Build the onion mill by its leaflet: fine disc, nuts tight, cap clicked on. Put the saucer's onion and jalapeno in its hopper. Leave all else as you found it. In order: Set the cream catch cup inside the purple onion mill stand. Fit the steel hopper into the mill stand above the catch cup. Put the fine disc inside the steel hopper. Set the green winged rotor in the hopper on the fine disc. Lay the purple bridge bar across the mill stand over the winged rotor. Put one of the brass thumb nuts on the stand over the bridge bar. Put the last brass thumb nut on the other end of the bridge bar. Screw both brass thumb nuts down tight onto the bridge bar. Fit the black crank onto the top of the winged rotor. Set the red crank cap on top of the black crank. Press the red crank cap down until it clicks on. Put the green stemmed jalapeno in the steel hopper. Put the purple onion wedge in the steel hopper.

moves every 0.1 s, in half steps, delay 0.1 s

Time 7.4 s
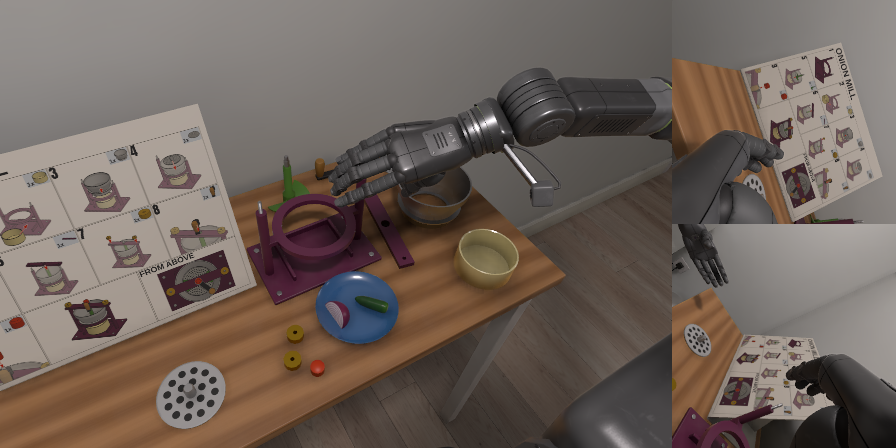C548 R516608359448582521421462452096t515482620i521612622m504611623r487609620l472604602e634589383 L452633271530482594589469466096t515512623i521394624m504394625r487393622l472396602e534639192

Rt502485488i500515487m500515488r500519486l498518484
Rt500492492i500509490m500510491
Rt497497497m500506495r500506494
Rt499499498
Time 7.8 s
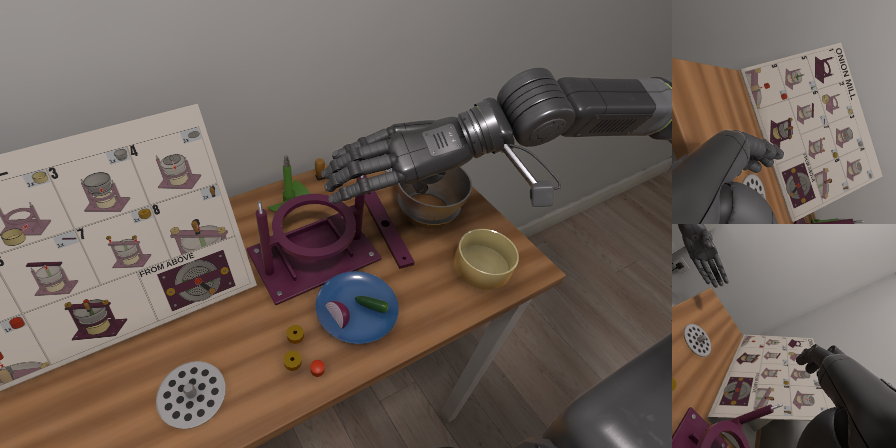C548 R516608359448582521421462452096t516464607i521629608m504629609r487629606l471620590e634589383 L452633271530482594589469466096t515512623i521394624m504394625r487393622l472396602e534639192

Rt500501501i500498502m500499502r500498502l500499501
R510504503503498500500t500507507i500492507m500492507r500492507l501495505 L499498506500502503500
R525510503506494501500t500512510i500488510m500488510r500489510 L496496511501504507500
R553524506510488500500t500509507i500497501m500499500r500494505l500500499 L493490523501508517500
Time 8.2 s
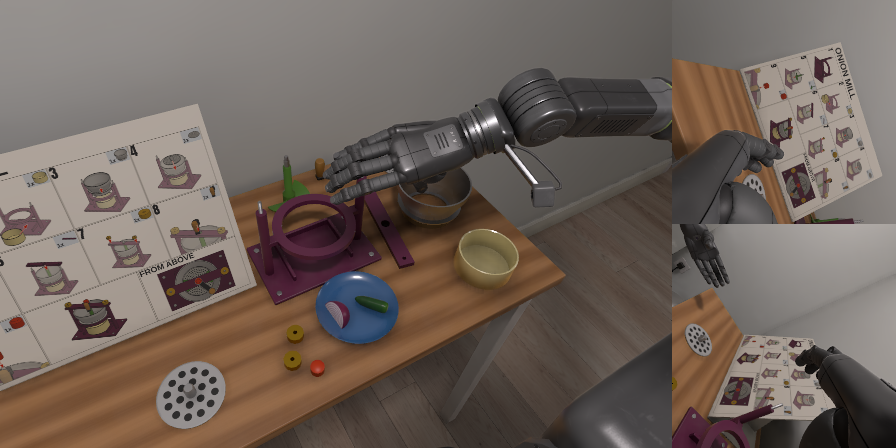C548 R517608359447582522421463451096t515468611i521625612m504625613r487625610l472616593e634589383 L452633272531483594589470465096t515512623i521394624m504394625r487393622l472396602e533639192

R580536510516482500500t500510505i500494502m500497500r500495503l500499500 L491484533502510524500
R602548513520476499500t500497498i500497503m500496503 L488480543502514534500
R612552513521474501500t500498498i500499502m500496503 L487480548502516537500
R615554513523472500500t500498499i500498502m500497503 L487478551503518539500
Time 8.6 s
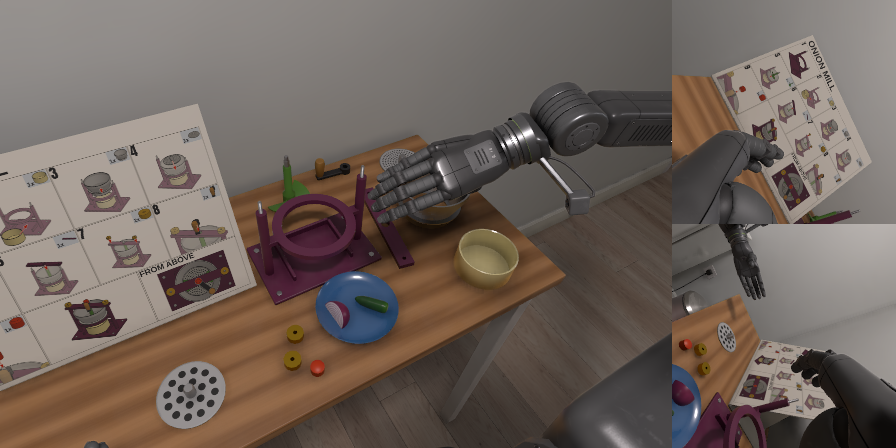C548 R533616361444580524428469437096t515475616i521619616m504619617r487618614l473612597e649590379 L451630278541488591590486458096t515512623i521394624m504394625r487393622l472396602e527643195

R615554513523472500500t500503502i500497501m500499500 L486478552503518539500
R615554513523472500500t500514506i500490504m500495502 L484478551503518539500
R617556512523472500500t500501501i500500501m500500501 L484478551501518540500
R616556515524472498500i500503499 L484478551503518539500
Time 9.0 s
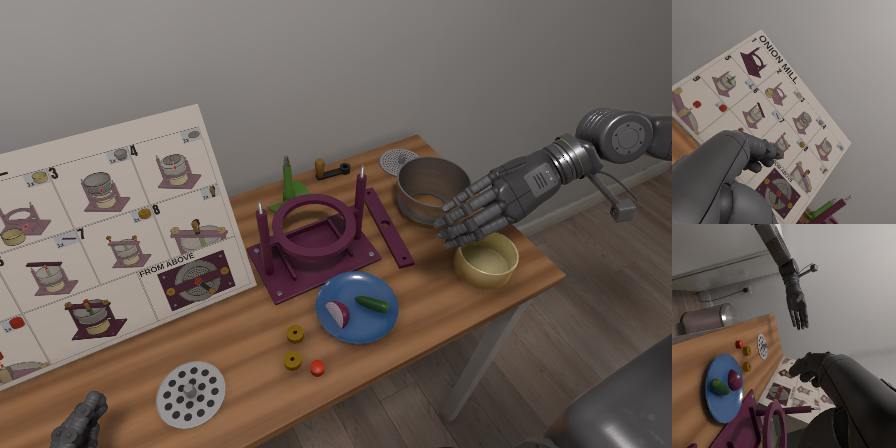C548 R555626363439575526441479422096t515482619i521612619m504616619r487618614l473612597e670591367 L449626287553498585584510447096t515512623i521394624m504394625r487393622l472396602e514647202

R616554515524472498500 L484478551503518539500
R612552515522472498500 L486478552503518539500
R607552512520472499500 L487478551501518540500
R584548512517478499500 L487476551503518539500
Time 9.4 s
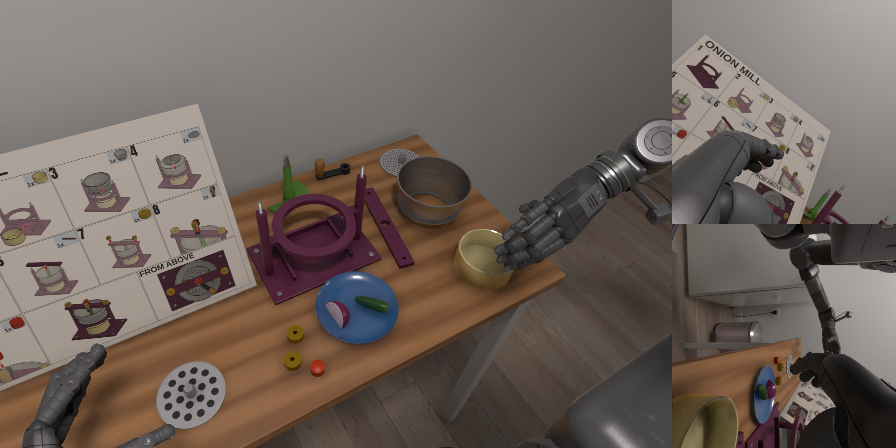C548 R577636365435571526456493410096t515477617i521617617m504618619r487618614l473612597e685586352 L446623297562512578572532438096t515512623i521394624m504394625r487393622l472396602e501649210

R560544511513484500500 L487476551503518539500
R526540510507492499500 L486478552503518539500
R503536508 L486478552502518542500
R492524506 L487478551504516540500
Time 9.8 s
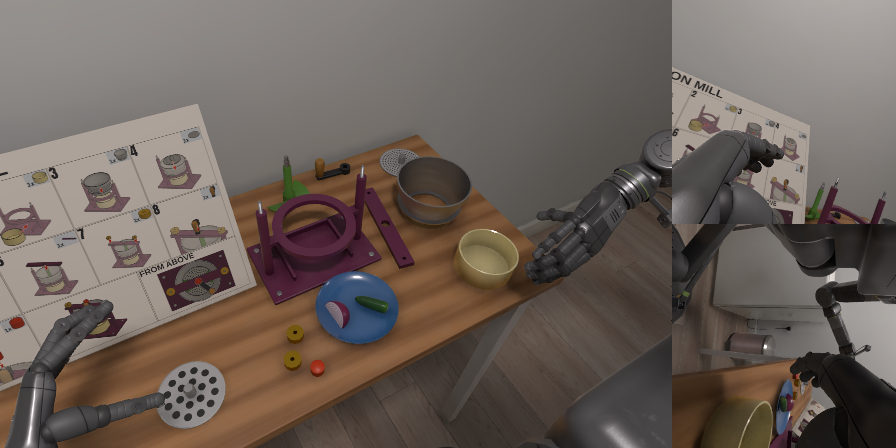C548 R587644367432569525465500406096t515477617i521617617m504618619r487618614l473612597e689582347 L444619306566527570553549431096t515512623i521394624m504394625r487393622l472396602e487647218

L487476551504518540500
L489478550503518539500
L489476550503518539500
L489478550503516539500
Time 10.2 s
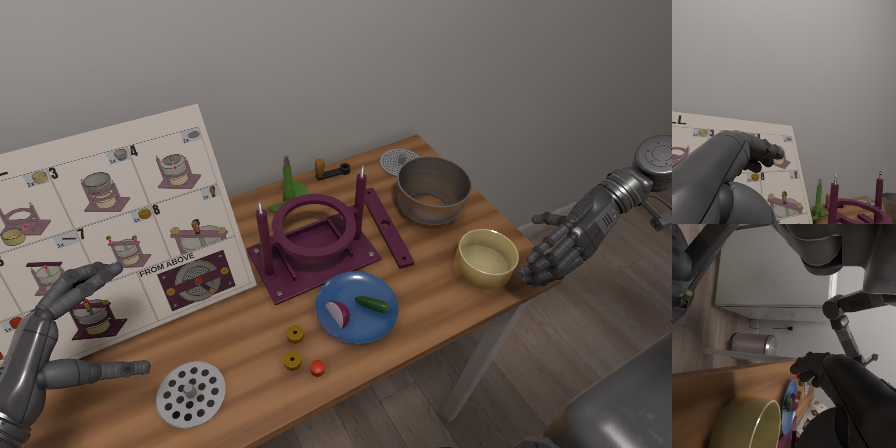C548 R586646367432569525465500406096t515477617i521617617m504618619r487618614l473612597e689584348 L442616315565543563529562427096t515512623i521394624m504394625r487393622l472396602e475643227

L490476552503516539500
L492478550503516539500
L491476550501518540500
L490476549502518542500
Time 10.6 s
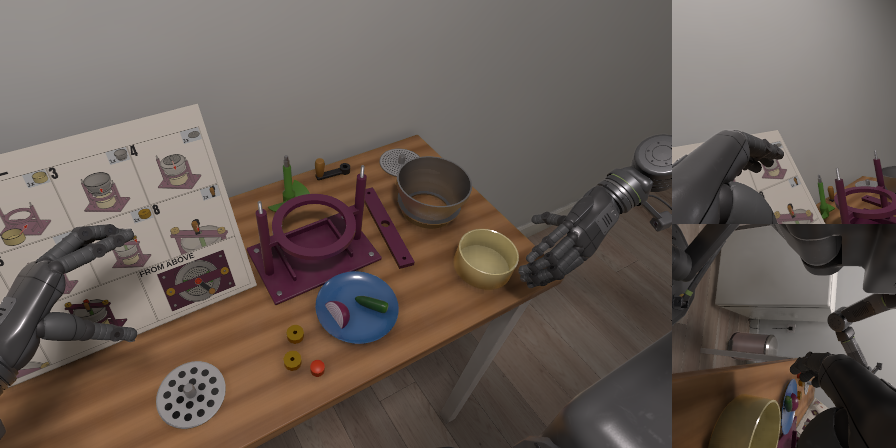C548 R586646367432569525465500406096t515477617i521617617m504618619r487618614l473612597e689584348 L440612323559556557507567426096t515512623i521394624m504394625r487393622l472396602e465637236

L490476549503518539500
R500500500 L492478550503518539500
L491478550503518539500
L493478549504518540500
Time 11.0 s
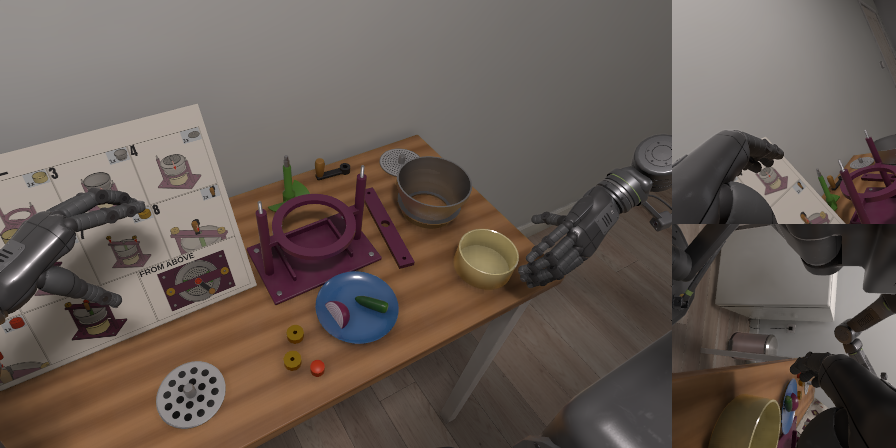C548 R586646368433569525465500406096t515477617i521617617m504618619r487618614l473612597e689584348 L438608334548572551477566429096t515512623i521394624m504394625r487393622l472396602e456628247

L493478549504516540500
L493478549504516540500
L492476547503516539500
L493478546504518537500
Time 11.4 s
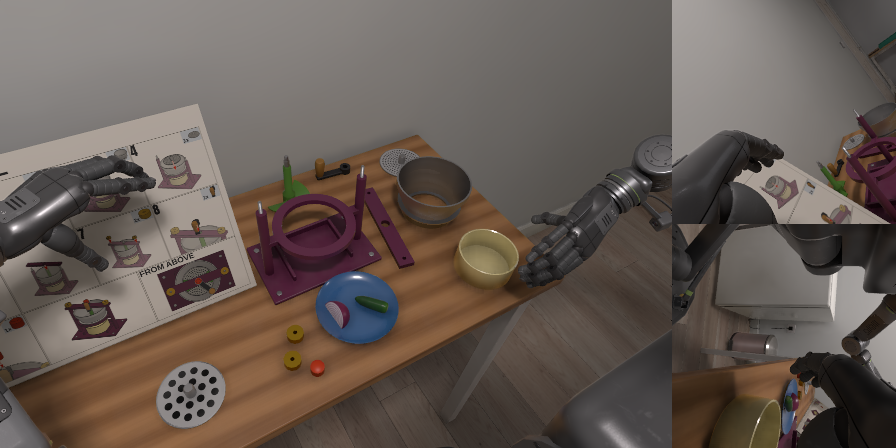C548 R586646368433569525465500406096t515477617i521617617m504618619r487618614l473612597e689584348 L436605343533581548452558434096t515512623i521394624m504394625r487393622l472396602e451619258

L494480541503516536500
L498484532501512527500
L497488522502508519500
L499494511502504509500
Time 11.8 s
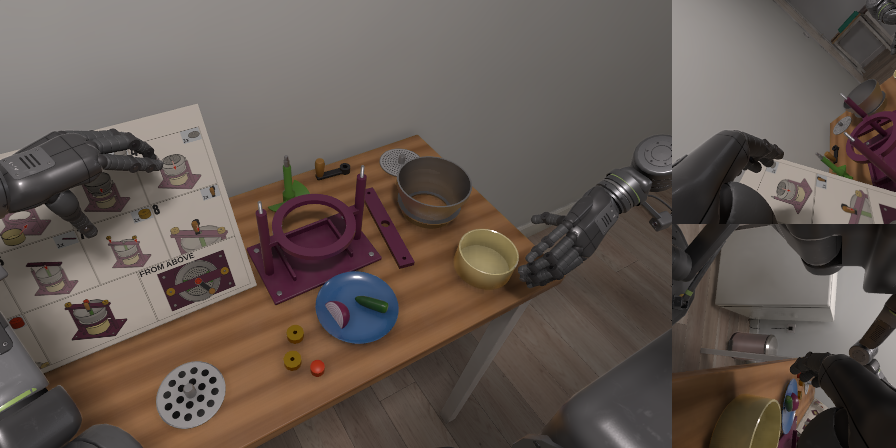C548 R586647368433569525465500406096t515477617i521617617m504618619r487618614l473612597e689584348 L434602351520586546435547441096t515512623i521394624m504394625r487393622l472396602e449611267

L498498501501502504500
hold
hold
hold
L500498500
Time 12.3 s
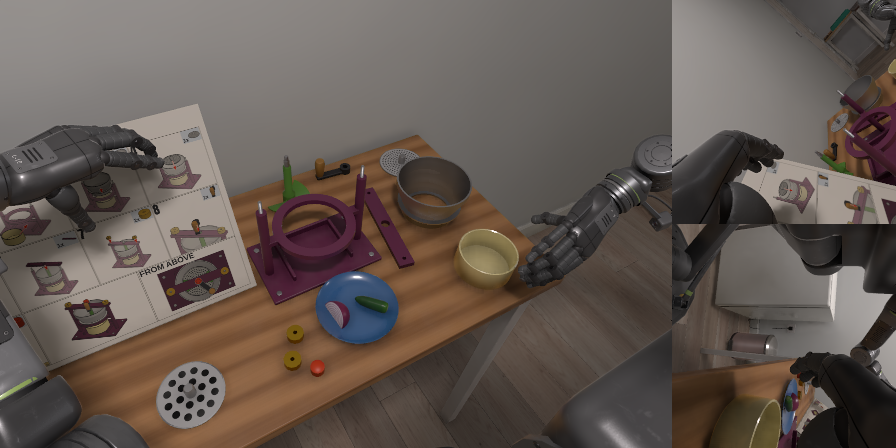C548 R586646368432569525465500406096t515477617i521617617m504618619r487618614l473612597e689584348 L434602352518587546432545442096t515512623i521394624m504394625r487393622l472396602e449609269

hold
R500498497
hold
R500496497
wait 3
R491510502
